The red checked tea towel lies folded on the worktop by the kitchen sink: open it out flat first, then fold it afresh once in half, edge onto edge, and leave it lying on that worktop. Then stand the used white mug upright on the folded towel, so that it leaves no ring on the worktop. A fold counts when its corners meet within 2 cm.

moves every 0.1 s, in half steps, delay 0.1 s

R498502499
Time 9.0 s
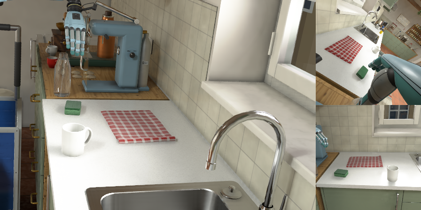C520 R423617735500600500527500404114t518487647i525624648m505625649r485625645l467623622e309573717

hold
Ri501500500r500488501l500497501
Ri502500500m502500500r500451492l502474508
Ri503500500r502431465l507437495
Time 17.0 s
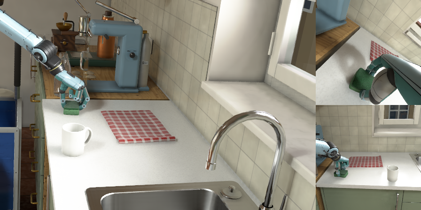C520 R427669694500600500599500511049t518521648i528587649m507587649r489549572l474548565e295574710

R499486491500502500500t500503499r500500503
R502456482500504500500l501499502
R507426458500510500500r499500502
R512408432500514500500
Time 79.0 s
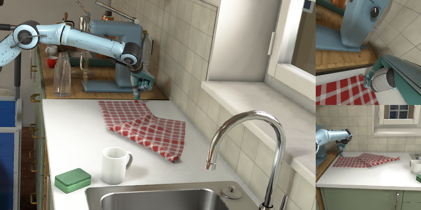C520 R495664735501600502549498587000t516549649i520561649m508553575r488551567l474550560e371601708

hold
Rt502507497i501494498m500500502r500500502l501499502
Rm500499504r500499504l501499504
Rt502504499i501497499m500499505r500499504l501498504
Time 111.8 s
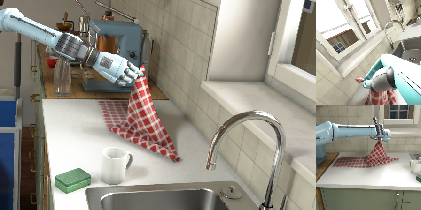C520 R493610635567544560567500425000t519548649i520565650m508554575r488551567l474550561e338586681

hold
hold
hold
hold
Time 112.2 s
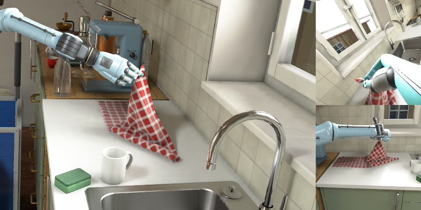C520 R493610635567544560567500425000t519548649i520565650m508554575r488551567l474550561e338586681

R479510475503500497500
R463518450505500493500
R442530419508500490500
R429536402510500489500
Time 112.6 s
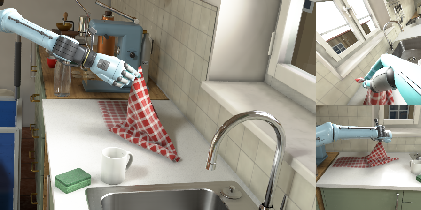C520 R489612629568541561567500425000t519548649i520565650m508554575r488551567l474550561e336586679

R423542391510500489500
R419542388510500489500
R419540388510500489500
R419542388511500487500
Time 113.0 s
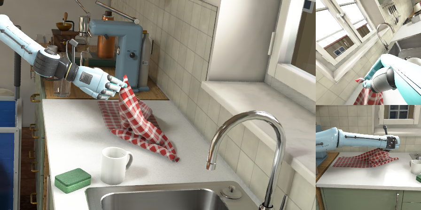C520 R477618612570533563567500425000t519548649i520565650m508554575r488551567l474550561e333588671

R421546390511500487500
R424552394510500489500
R429558404510500491500
R435564415506502494500
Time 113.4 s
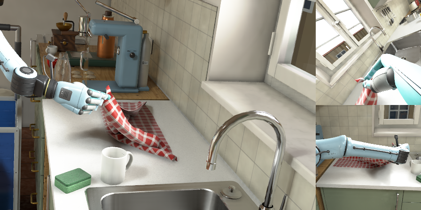C520 R465625595572525564566500425000t519548649i520565650m508554575r488551567l474550561e332593662

R440568425505502493500
R442574430504502495500
R444578433504502495500
R443578435504502495500
